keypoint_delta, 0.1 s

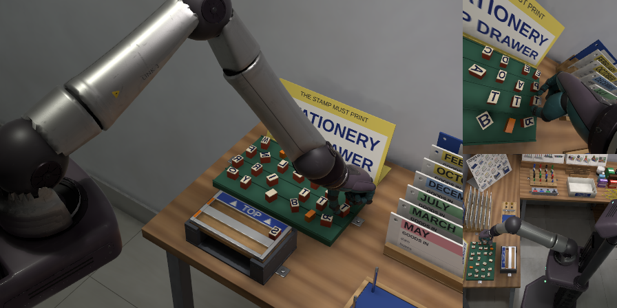R 211 1058 1008, 0 100 0, 81 0 58, 15, tips 15 25 124, 15 68 125, 6 43 74, -10 41 66, -21 39 60. Base. Camera 1087, -2 67 74, 100 3 0

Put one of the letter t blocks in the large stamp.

R500504499496499498503499504t500500500i500500500m500500500r500500500l501500499 B500500500
